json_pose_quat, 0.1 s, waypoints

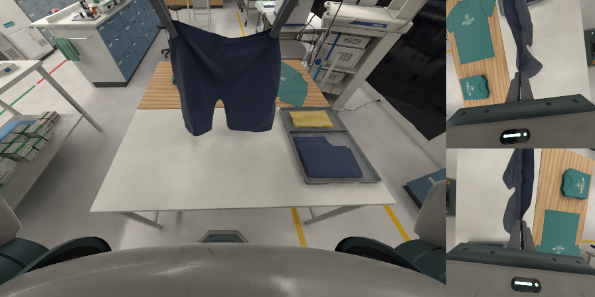R 718 -165 1360, 21 27 -94, 98 -2 21, 4. L 721 162 1359, 20 -28 -94, -98 0 -21, 4. Base. Head 0 54. Camera 131 0 1534, 58 0 -82, 0 -100 0
{"right": {"position": [0.718, -0.165, 1.360], "rotation": [0.022, -0.693, -0.700, -0.172], "gripper": 0.004}, "left": {"position": [0.721, 0.162, 1.359], "rotation": [0.025, 0.684, -0.708, 0.172], "gripper": 0.004}, "base": [0.000, 0.000, 0.000], "head": [0.000, 0.951]}

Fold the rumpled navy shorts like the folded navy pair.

{"right": {"position": [0.778, -0.168, 1.346], "rotation": [-0.073, -0.681, -0.699, -0.204], "gripper": 0.006}, "left": {"position": [0.782, 0.166, 1.345], "rotation": [-0.068, 0.672, -0.708, 0.205], "gripper": 0.005}, "head": [-0.008, 0.950]}
